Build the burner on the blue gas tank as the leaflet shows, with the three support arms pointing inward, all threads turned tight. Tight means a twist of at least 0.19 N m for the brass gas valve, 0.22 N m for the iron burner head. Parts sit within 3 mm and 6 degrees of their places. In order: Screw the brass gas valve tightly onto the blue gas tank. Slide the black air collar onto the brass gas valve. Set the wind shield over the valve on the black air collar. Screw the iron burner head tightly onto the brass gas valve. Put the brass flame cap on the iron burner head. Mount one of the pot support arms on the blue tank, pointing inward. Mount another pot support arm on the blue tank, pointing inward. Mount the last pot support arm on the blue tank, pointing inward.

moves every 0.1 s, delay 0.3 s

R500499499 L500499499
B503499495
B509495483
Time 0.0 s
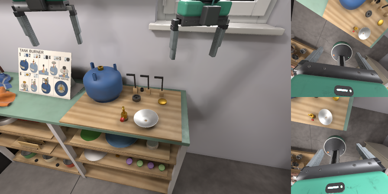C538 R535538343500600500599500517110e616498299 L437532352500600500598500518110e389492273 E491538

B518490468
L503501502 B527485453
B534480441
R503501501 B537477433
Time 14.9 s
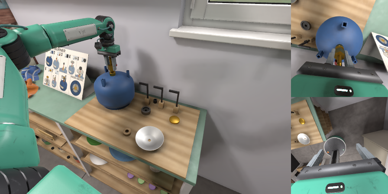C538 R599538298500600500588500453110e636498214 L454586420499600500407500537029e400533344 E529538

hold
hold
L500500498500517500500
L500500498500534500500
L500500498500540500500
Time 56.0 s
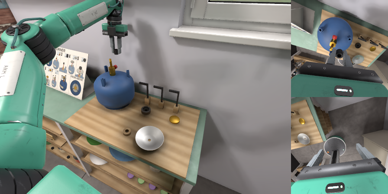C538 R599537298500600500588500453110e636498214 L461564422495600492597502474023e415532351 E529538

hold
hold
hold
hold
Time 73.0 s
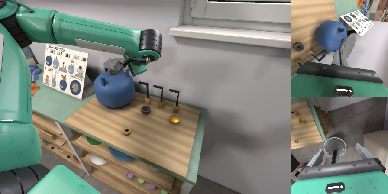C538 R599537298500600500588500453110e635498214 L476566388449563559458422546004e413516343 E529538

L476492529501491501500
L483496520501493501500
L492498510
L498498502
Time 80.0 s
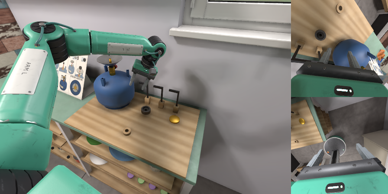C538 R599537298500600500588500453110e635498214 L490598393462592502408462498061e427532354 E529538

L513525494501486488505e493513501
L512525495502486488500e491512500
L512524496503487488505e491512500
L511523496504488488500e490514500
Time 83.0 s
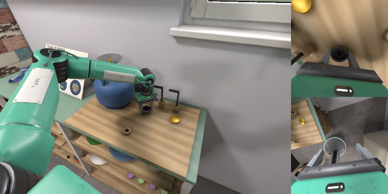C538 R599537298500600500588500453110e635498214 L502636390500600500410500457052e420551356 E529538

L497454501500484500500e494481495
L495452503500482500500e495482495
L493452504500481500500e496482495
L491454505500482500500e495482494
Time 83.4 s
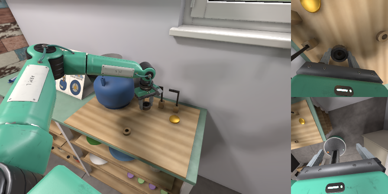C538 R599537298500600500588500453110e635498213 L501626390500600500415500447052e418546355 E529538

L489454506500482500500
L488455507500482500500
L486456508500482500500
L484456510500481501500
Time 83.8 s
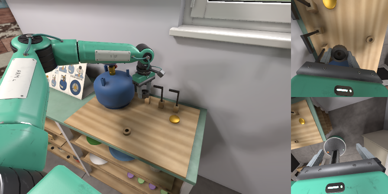C538 R599537298500600500588500453110e635498213 L499606392500600500433500426052e415538352 E529538

L483458510500481501500
L482459511500482500500
L480460513500482500500
L477461515500481500500
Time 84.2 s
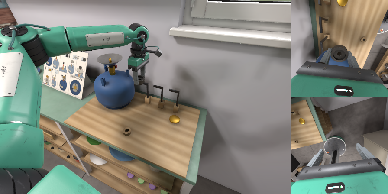C538 R599537298500600500588500453110e635498214 L492587396500600500456500410052e412532349 E529538

L475465516501482500500e498487494
L472469518501482501500
L469472519500482501500
L466481521500482500500
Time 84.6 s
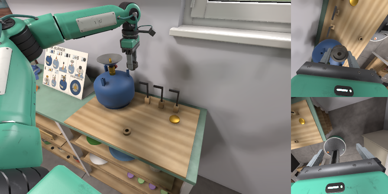C538 R599537298500600500588500453110e635498214 L484571402500600499482499402052e410528347 E529538

L465489522501482500500
L469499520501484500500
L476504515500488501500
L487504507500494501500
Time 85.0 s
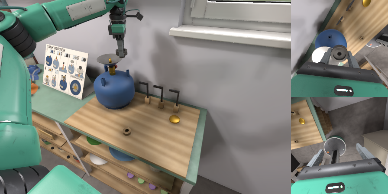C538 R599537298500600500588500453110e635498214 L468559412500600500513500401052e407525344 E529538

L496500501
hold
hold
hold
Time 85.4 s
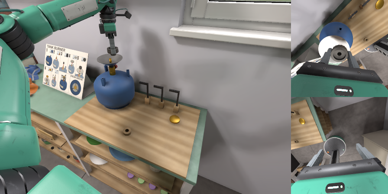C538 R599537298500600500588500453110e636498213 L460561417500600500527500404052e406526344 E529538

hold
L501498498
L502498498
hold
hold
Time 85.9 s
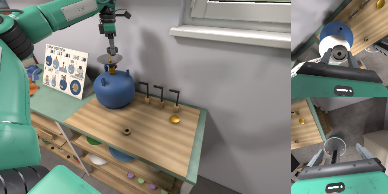C538 R599537298500600500588500453110e635498213 L460561417500600500527500404052e406526344 E529538

hold
hold
L500498498500499500500
hold
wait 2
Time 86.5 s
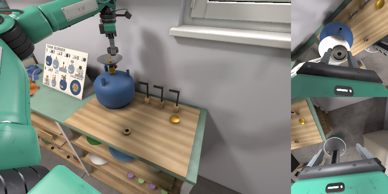C538 R599537298500600500588500453110e635498213 L460561417500600500527500404052e406526344 E529538

L492504502
L485508506
L484508506500500499500
L490505503
L496504500
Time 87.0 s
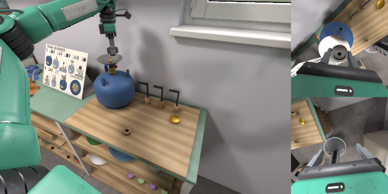C538 R599537298500600500588500453110e635498214 L458562418499600500528500404052e405527344 E529538

L500504498
L501504498
L500504498
L500504499
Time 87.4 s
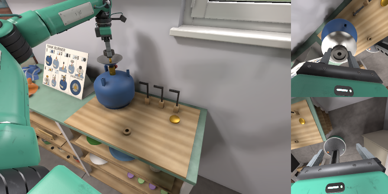C538 R599537298500600500588500453110e636498213 L454565420501600500527500404052e404529344 E529538

L500504499
hold
hold
hold
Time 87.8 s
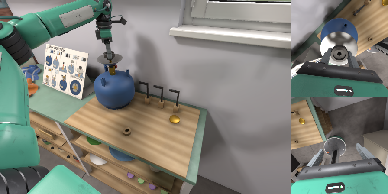C538 R599537298500600500588500453110e635498213 L454568420500600500527500404052e403530344 E529538

hold
L501501498
L501504498
L500505498e501499500
L500503498500504500500
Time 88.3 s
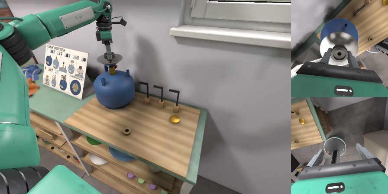C538 R599537298500600500588500453110e635498214 L454569420500600500527500404052e403530344 E529538

L500500497500523500500
L500500497500543500500
L500500497500552500500
L500500497500554500500
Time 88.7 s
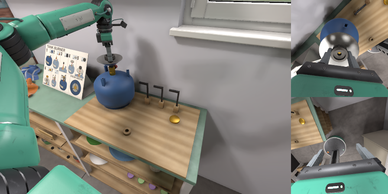C538 R599537298500600500588500453110e635498213 L454571420500600500525500403052e402530344 E529538

L500500497500556500500e501501500
L500500497500555500500
L500500497500555500500
L499500497500555500500
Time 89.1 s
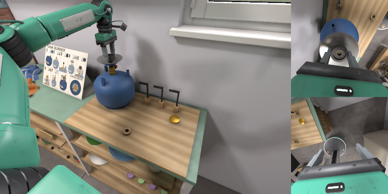C538 R599537298500600500588500453110e635498213 L454571420500600500457500410052e402532344 E529538

L499500497500556500500
L499500498500555500500
L499500498500555500500e501502501
L499500498500555500500
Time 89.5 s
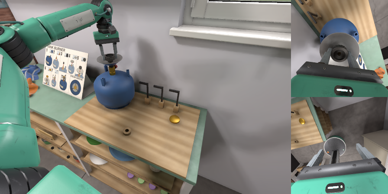C538 R599537298500600500588500453110e635498213 L454571420500600500405500469052e402533344 E529538

L499500498500554500500
L499500498500555500500
L499500498500554500500e502502501
L499500498500555500500
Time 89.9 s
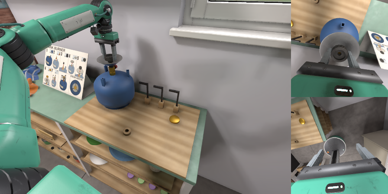C538 R599537298500600500588500453110e635498213 L454571420500600500418500557052e401535345 E529538

L500500498500555500500
L500500498500555500500
L500500498500554500500e502502502
L500500498500555500500
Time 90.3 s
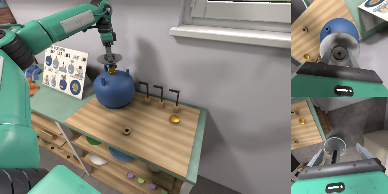C538 R599537298500600500588500453110e635498213 L454571420500600500474500597052e401535345 E529538

L500500498500555500500
L500500498500554500500e503501502
L500500498500554500500
L500500498500551500500
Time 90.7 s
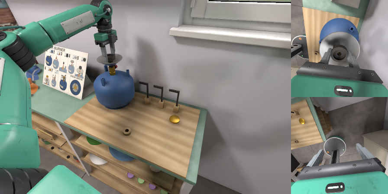C538 R599537298500600500588500453110e635498213 L454571420500600500560500580052e401537346 E529538

L500500498500533500500
hold
hold
hold
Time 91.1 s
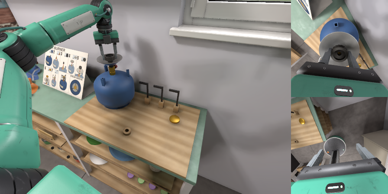C538 R599537298500600500588500453110e635498214 L454571420500600500597500524052e401537346 E529538

L500501498500500500512
hold
hold
hold
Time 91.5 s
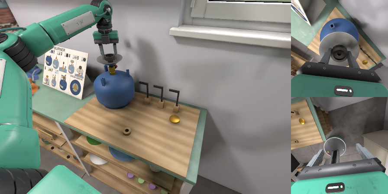C538 R599537298500600500588500453110e635498214 L454571420500600500599500513052e402537346 E529538

L500498499500488500500
L500498498500467500500
L501498498500452500500e503497501
L501499498500447500500
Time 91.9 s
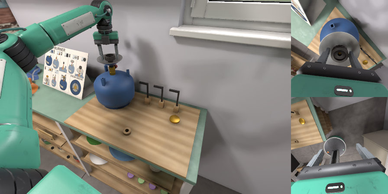C538 R599537298500600500588500453110e635498214 L454572420500600500599500513064e401538346 E529538

L500498499500446500500
L500499499500445500500e503496500
L500498498500446500500
L500498498500446500500
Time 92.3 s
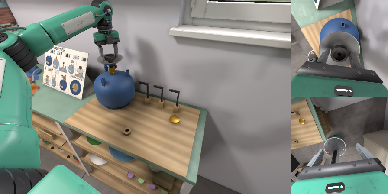C538 R599537298500600500588500453110e635498214 L454572420500600500573500568064e402537346 E529538

L500498498500446500500
L501499499500446500500e502495499
L501499499500446500500
L500498498501446500500
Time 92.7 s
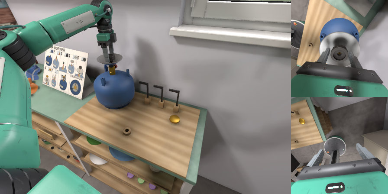C538 R599536298500600500588500453110e635498214 L454571420500600500491500600064e402536345 E529538

L500498498500446500500
L500498498500446500500
L500499498500446500500
L500499498500446500500e503495500
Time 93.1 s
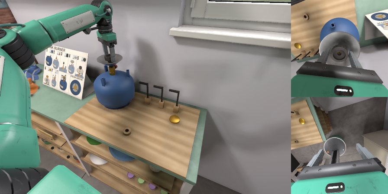C538 R599537298500600500588500453110e635498214 L454572420500600500429500570064e401535345 E529538

L500498499500446500500
L501497499500446500500
L500499498500446500500
L500499498500446500500
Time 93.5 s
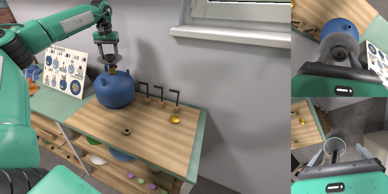C538 R599537298500600500588500453110e635498214 L454572420501600500400501497064e401534345 E529538

L500499498500446500500e504495502
L501498499500447500500
L500498498500446500500
L500499498499445500500
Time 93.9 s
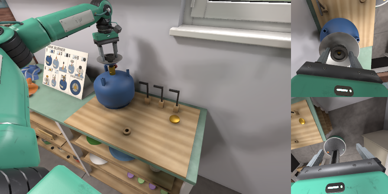C538 R599536298500600500588500453110e635498214 L454571420501600500433501426064e401533344 E529538

L500499498499446500500e504495500
L500499499500446500500
L500498498500459500500
L501498498500479500500
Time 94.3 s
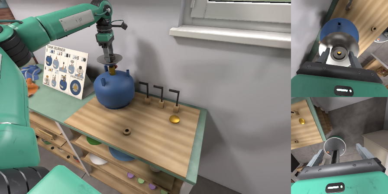C538 R599537298500600500588500453110e635498214 L454571420501600500507500400064e402532344 E529538

hold
hold
L500499499500501500460
L500499498500500500460
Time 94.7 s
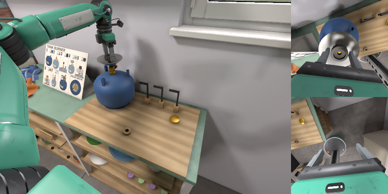C538 R599537298500600500588500453110e635498214 L454571420501600500561500421064e402530344 E529538

L500498498500500500460
L500498498500500500490
L500498498500504500490
L500498498500521500490
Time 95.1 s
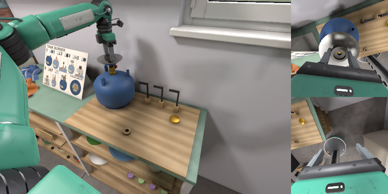C538 R599537298500600500588500453110e635498214 L454571420500600500561500421054e402530344 E529538

L500499498500540500500
L500499498500550500500e503501502
L500499498500551500500
L500499498500551500500
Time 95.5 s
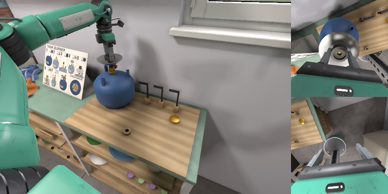C538 R599537298500600500588500453110e635498213 L454571420500600500550500414054e402530344 E529538

L500499498500551500500
L500499498500551500500
L500498498500551500500e502501501
L500498498500552500500
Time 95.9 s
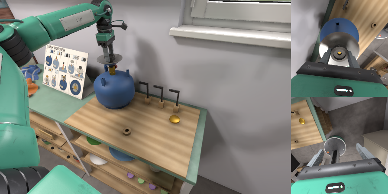C538 R599537298500600500588500453110e635498213 L454571420500600500478500402054e402531344 E529538

L500499497500551500500
L500499497500551500500
L500499497500551500500
L500499497500550499500e502502502
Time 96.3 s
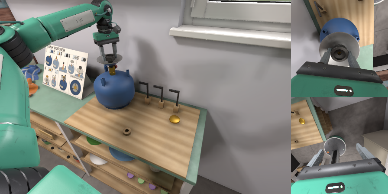C538 R599537298500600500588500453110e635498213 L454571420500600500412500453054e402533344 E529538

L500499497500550500500
L500499497500551500500
L500499497500551499500
L500499497500551500500e502500501
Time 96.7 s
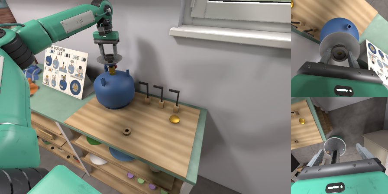C538 R599537298500600500588500453110e635498213 L454571420500600500401500517054e401534345 E529538

L500499497500552500500
L499499498500551500500
L499499498500552500500
L499499498500551500500
